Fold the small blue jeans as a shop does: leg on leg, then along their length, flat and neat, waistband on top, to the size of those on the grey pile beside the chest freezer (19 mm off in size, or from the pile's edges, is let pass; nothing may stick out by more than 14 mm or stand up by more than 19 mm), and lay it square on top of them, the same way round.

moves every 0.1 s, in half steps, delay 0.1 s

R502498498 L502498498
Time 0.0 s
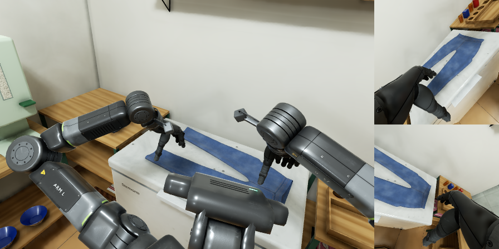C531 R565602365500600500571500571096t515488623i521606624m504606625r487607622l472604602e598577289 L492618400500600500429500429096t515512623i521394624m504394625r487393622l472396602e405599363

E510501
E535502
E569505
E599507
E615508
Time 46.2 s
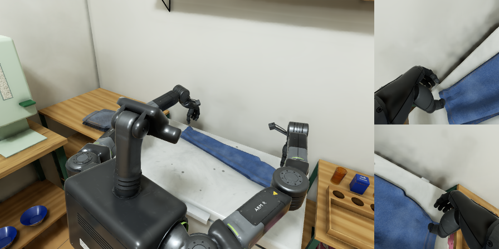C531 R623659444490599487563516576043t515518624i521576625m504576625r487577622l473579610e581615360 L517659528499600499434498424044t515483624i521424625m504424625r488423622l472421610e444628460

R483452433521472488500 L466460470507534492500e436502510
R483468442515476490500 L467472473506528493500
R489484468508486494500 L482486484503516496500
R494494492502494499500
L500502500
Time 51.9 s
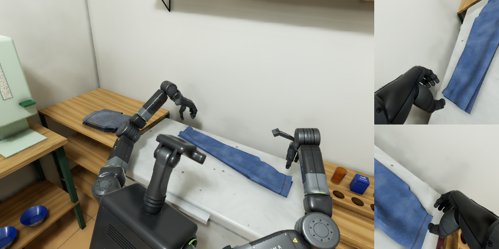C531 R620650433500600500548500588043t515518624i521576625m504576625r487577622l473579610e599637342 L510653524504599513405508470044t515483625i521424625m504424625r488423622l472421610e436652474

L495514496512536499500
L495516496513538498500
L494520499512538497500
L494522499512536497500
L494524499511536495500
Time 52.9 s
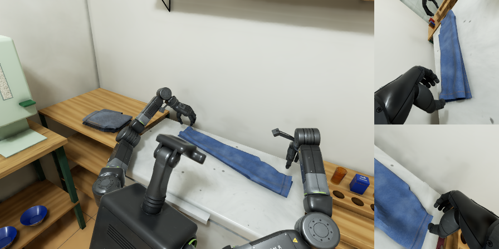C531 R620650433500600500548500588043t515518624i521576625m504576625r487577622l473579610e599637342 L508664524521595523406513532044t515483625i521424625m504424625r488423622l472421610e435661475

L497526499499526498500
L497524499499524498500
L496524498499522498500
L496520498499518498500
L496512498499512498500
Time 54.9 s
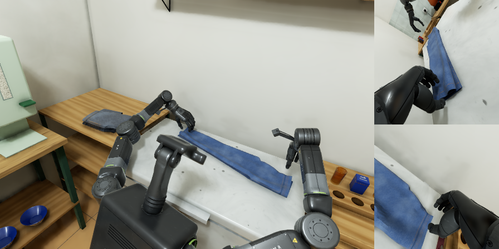C531 R620650433500600500548500588043t515518624i521576625m504576625r487577622l473579610e599638342 L508673525528595515419515556044t515483625i521424625m504424625r488423622l472421610e436652474

Le504480495
Le507478496
hold
hold
hold
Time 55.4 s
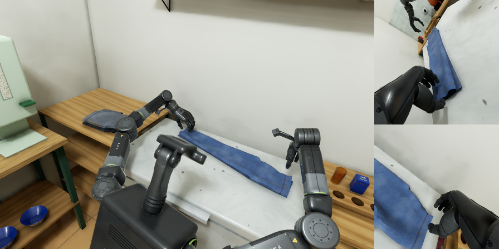C531 R620650433500600500548500588043t515518624i521576625m504576625r487577622l473579610e599638342 L508672525528595515419515556044t515483625i521424625m504424625r488423622l472421610e435646472

hold
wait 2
L498502497
L498506497
L499510498
L499510498
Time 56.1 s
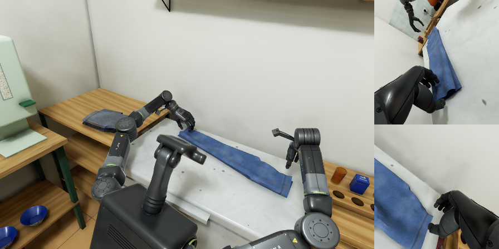C531 R620650433500600500548500588043t515518624i521576625m504576625r487577622l473579610e599638342 L508673525528595515419515556044t515483625i521424625m504424625r488423622l472421610e434647472

L499512498
L498512497
L498510497
L499506498
L499502498
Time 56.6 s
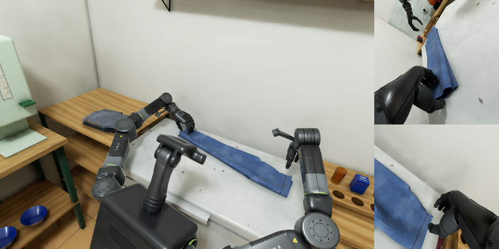C531 R620650433500600500548500588043t515518624i521576625m504576625r487577622l473579610e599638342 L508677525527595515419515556044t515483625i521424625m504424625r488423622l472421610e433648473

hold
hold
L502502496501500502500t501497500i500501500m500501500r500505500l500504500
L503502493502500503500t501488498i500505499m500503499r500506500l500506500
L503502493t502474494i499512498m500507498
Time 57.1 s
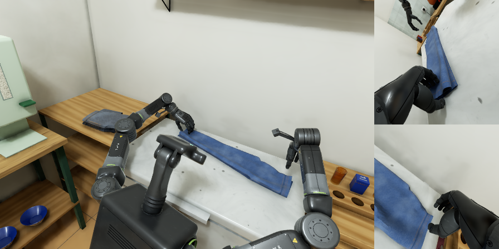C531 R620650433500600500548500588043t515518624i521576625m504576625r487577622l473579610e599638342 L508677525527595515418514556042t514482624i521424625m504424625r488426622l472424610e433648473

L504500495500500500500t503471491i499515497m500508498r500503500
L502498496498500497500t504469487i499518495m501511497r500503500l500503500
L503498493t502481492i500514496m501510498r500505500l500505500
L501498494498500497500t501491498i500510498r500506500l500506500
L503498493t501495499i500510498m500503500r500506500l500506500
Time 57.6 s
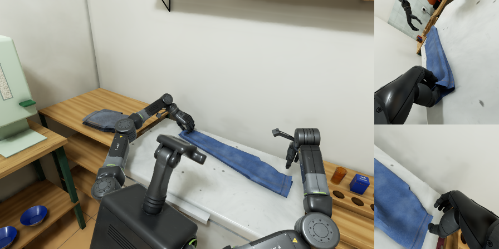C531 R620650433500600500548500588043t515518624i521576625m504576625r487577622l473579610e599638342 L509678524527595515419515556000t517451617i520437623m505437622r488433622l472431610e433649473

L502500496498500497500t500498500i500510498m500503501r500505500l500505499
L504500495497500495500t500500501i500508498r500504500l500504499
L502500496497500495500t499501502r500503500l500503500
L501498494497500495500t500499501i500508498r500503500l500503500
L501498494497500495500t500495499i500509498m500503500
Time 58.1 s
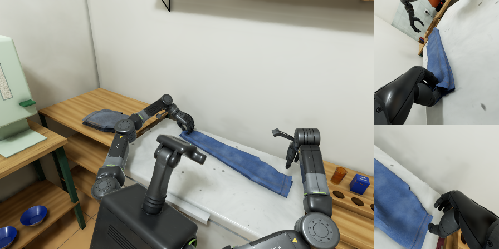C531 R620650433500600500548500588043t515518624i521576625m504576625r487577622l473579610e599638342 L510678523531594512419519556001t516455620i521439624m505440624r488440622l472438609e433650473

L503498493496500493500t501490496i500510497m500504499r500502500l500502500e505518504
L504498495496500493500t502485493i499512496m500505498r500502500l500502500e507520503
L502500496496500493500t502481491i499515495m500506498r500502500e508520504
L502498496497500495500t503475486i499519493m500507497
L501500494498500497500m500508497r500502500l500502500
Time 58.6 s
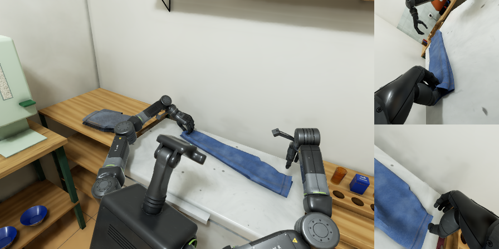C531 R620650433500600500548500588043t515518624i521576625m504576625r487577622l473579610e599638342 L511678523535593509420525555000t516455621i521440625m504443624r488443622l472441609e432653474

Lt503478488i499518493m500507498r500502500
Lt502482491i498516494m500505498r500502500l501502500
L501498497t501486494i499514495m500504499r500502500l501502500
Lt503475486i499521492m501507497
Lt504469481i499524490m501509496
Lt504468480i497525489m501510496r500501500l500501500
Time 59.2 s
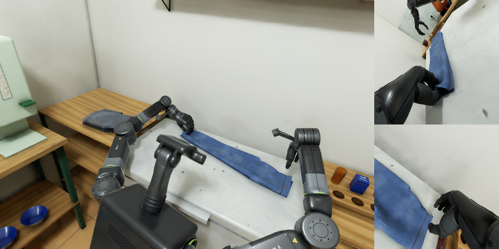C531 R620650433500600500548500588043t515518624i521576625m504576625r487577622l473579610e599638342 L511678522536593508420526555000t517454621i522440625m504444624r488446622l473444609e432654474

Lt504467479
Li499526488m500510495r500501500l500501500
Lt504467479r500501500l500502500
Li498527488r500501500
hold
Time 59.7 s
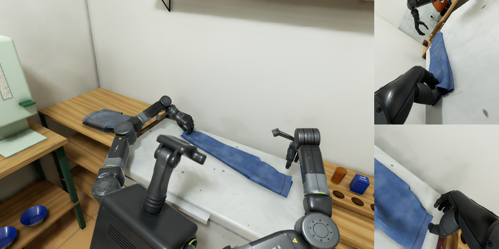C531 R620650433500600500548500588043t515518624i521576625m504576625r487577622l473579610e599638342 L511678522536593508420526555000t516453621i520440626m503446624r488448622l473447609e432654474

L501498497r500501500
Lt505467478m502510495
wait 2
L499494496
L499486496
L501476494503500501500
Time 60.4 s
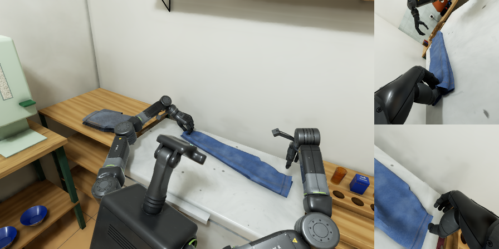C531 R620650433500600500548500588043t515518624i521576625m504576625r487577622l473579610e599638342 L511677522536593508420526555000t517454621i522440626m504446624r488449622l473447609e432654474

L504466495505500504500
L507456493507500507500
L508450490508500509500
L511452488508500509500
L511458488507498507500
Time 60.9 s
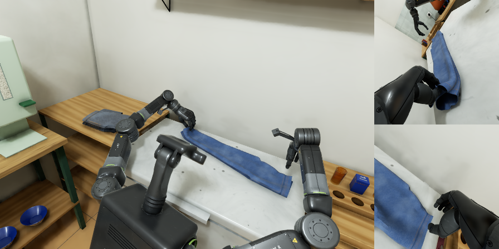C531 R620650433500600500548500588043t515518624i521576625m504576625r487577622l473579610e599638342 L513668521532594513419520556000t517454621i522440626m504446624r488449622l473447609e435649473

L509474492505500504500
L503488493504500502500
Lt504466478
hold
hold
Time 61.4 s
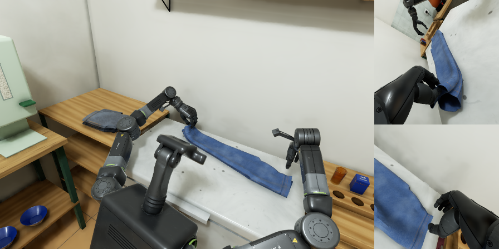C531 R620650433500600500548500588043t515518624i521576625m504576625r487577622l473579610e599638342 L514664520529594516419516556000t517453621i522440626m504446624r488449622l473447609e437645472

hold
L503486493503500501500i498528487
L511472488505500504500
L521454481509500506500e531464489
L526446475511500509500
L532442469512500511500
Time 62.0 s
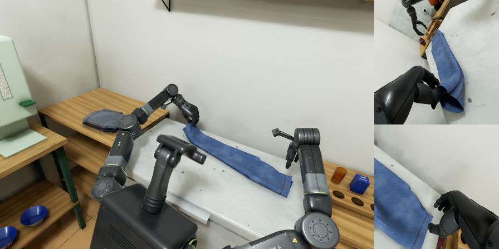C531 R620650433500600500548500588043t515518624i521576625m504576625r487577622l473579610e599638342 L517658519526594520418511557000t517453621i521440626m504446624r488449622l473447609e439642471

L539444464512500514500
L546448461512498514500
L553454457512498514500
L558464454510500515500
L563474450509500513500
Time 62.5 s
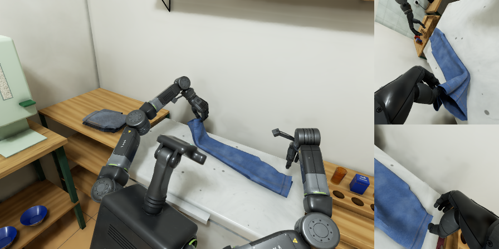C531 R620650433500600500548500588043t515518624i521576625m504576625r487577622l473579610e599638342 L528646510515594529418496557000t517453621i521440626m504446624r488449622l473447609e451631465

L565486446509500513500
L565496446512500514500
L565506446512500514500e569488463
L566514448511500512500e568494461
L565524449509500513500e567502460
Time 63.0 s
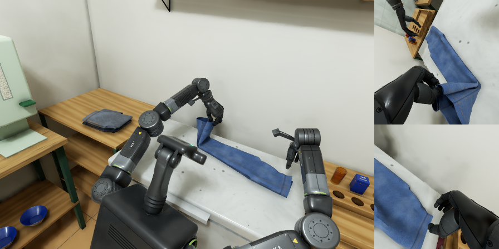C531 R621650433500600500548500588043t515518624i521576625m504576625r487577622l473579610e599638342 L544645498504593537419481555000t517453621i521440626m504446624r488449622l473447609e467627457

L560532450508500512500
L552540455508500512500
L546546461507500510500
L539540469504500507500
L529532475505500504500
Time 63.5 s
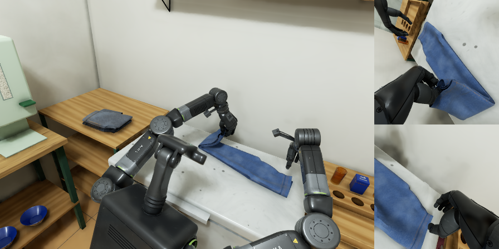C531 R621650432500600500548500588043t515518624i521576625m504576625r487577622l473579610e599638342 L558654488494590543421469554000t517453621i521440626m504446624r488449622l473447609e479628449

L513518484
hold
hold
hold
hold
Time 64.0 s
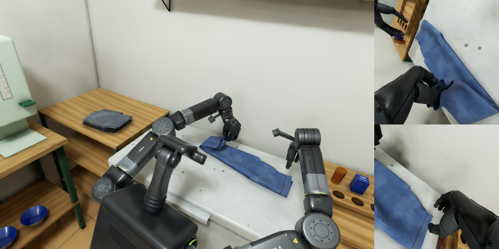C531 R621650433500600500548500588043t515518624i521576625m504576625r487577622l473579610e599638342 L562657485493589544422468553000t517453621i521440626m504446624r488449622l473447609e482629448

hold
hold
L494498499
hold
hold
L494498499
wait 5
L503506493501500502500
L509516489502500503500
L516526484504502507500
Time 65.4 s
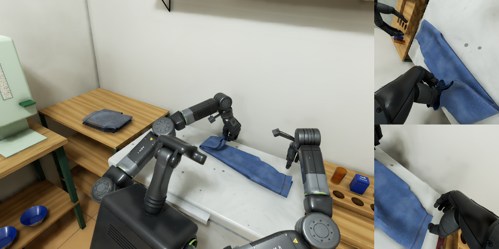C531 R620650433500600500548500588043t515518624i521576625m504576625r487577622l473579610e599638342 L562658485493589545422467553000t517453621i521440626m504446624r488449622l473447609e482630448

L518530483506502506500
L518532480506502506500e524528496
L517532482508500504500
L514532485506500506500
L511528488507500507500
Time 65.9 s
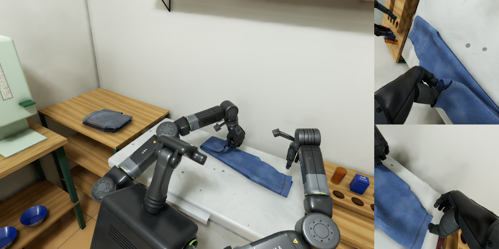C531 R621650433500600500548500588043t515518624i521576625m504576625r487577622l473579610e599638342 L567666481489586549424461552000t517453622i521440626m504446624r488449622l473447609e486634447

L506522491504500507500
L503516493503500505500
L498510497
hold
hold
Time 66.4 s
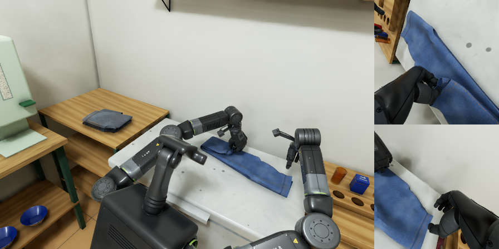C531 R621650432500600500548500588043t515518624i521576625m504576625r487577622l473579610e599638342 L569671480485584552426456551000t517453622i521440626m504446624r488449622l473447609e490636445

hold
hold
L498496494503500501500
L503496491503502501500
L507496486503502501500
L509496484503502501500
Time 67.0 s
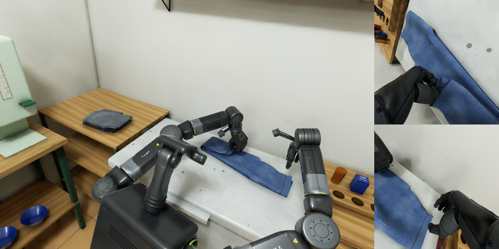C531 R621650433500600500548500588043t515518624i521576625m504576625r487577622l473579610e599638342 L570670479485584553427455551000t517453622i521440626m504446624r488449622l473447609e490636444

L510498483506502501500
L512500485
L510504486503500501500
L507506488501500502500
hold
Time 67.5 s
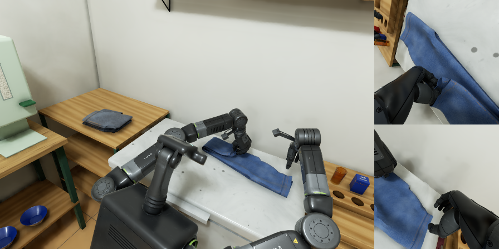C531 R621650432500600500548500588043t515518624i521576625m504576625r487577622l473579610e599638342 L573671476485582555427453550000t517453622i521440626m504446624r488449622l473447609e494637440

hold
L494498499502500499500
hold
hold
hold
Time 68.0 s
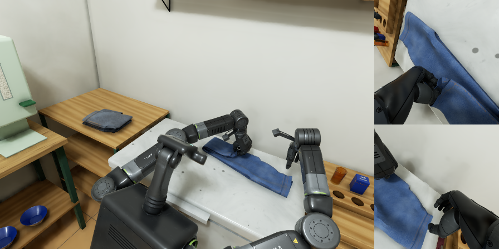C531 R621650433500600500548500588043t515518624i521576625m504576625r487577622l473579610e599638342 L574671476485581556428452550000t517453622i521440626m504446624r488449622l473447609e495637439

L498496497t504470482i499525489m500509496r500499500l500499500
L501496494t501485492i499516494m500504498r500497500l500497500
L502494492t499508501i500502498m500493501r500489500l500490500
L503492491501502497500t498511502i501502499m500495501r500493500l500493500
L505488489499502496500t498518503i501496499m500490501r500491500l500492500
L508488490500502493500t499512503i501497501m500496501r500497500l500497500
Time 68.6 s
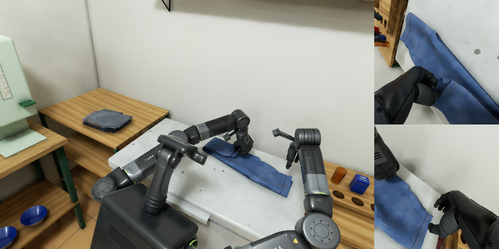C531 R621650432500600500548500588043t515518624i521576625m504576625r487577622l473579610e599638342 L575671475485581556428452550003t516459622i521441625m504442625r488441622l473439609e497638437

L510486486499500491500t500510501i500493500m500493500r500493500l500493500
L510482486498500489500t500502500i500497500m500498500r500497500l500497500
L509474484495502489500t500505500i500493500m500493500r500493500l500492500
L507466486493502486500t500501500i500498500m500498500r500498500l500498500
L500454490490500482500t500506500i500494500m500494500r500494500l500493500
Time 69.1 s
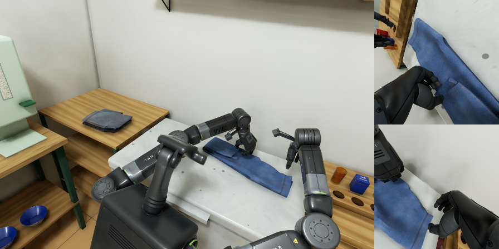C531 R621650432500600500548500588043t515518624i521576625m504576625r487577622l473579610e599638342 L579667472492583555425459552024t515473625i521434625m504434625r487433622l472432609e498637435

L491446497488500482500t500501500i500499500m500499500r500499500l500499500
L472442505485500481500t500506500i500494500m500494500r500494500l500494500
L454444514485500481500t500502500i500498500m500499500r500498500l500499500
L433448529483498482500t500507500i500493500m500494500r500493500l500493500
L421454537482498483500t500502500i500499500m500499500r500499500l500499500e410486571
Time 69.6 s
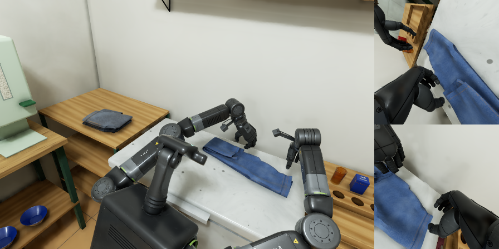C531 R621650432500600500548500588043t515518624i521576625m504576625r487577622l473579610e599638342 L577655472505589546420476555037t515479625i521427625m504427625r487426622l472425609e489631443

L411466543481500486500t500506500i500494500m500494500r500494500l500494500e407494566
L404474548482500488500t500501500i500499500m500498500r500499500l500499500
L401484553482500488500t501506500i500493500m500493500r500494500l500494500
L401492553481500489500t501502500i500499500m500499500r500499500l500499500
L404496555482500491500t500507500i500494500m500494500r500494500l500494500
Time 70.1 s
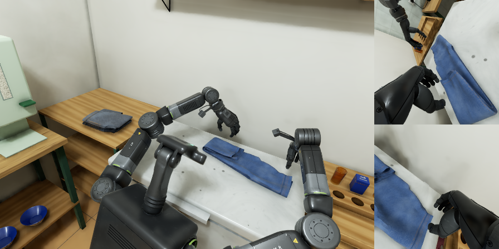C531 R620650432500600500548500588043t515518624i521576625m504576625r487577622l473579610e599638342 L556647482516593532418494557048t515484625i521422625m504421625r487421622l472419609e464631460

L408496553483500492500t500502500i500499500m500499500r500498500l500498500e438520530
L415498550487500495500t500507500i500493500m500493500r500493500l500494499e446514520
L422496545489500495500t500502500i500498500m500498500r500498500l501498500
L435496539491500497500t500506500i500494500m500494500r500494500l501495499
L448498533493500497500
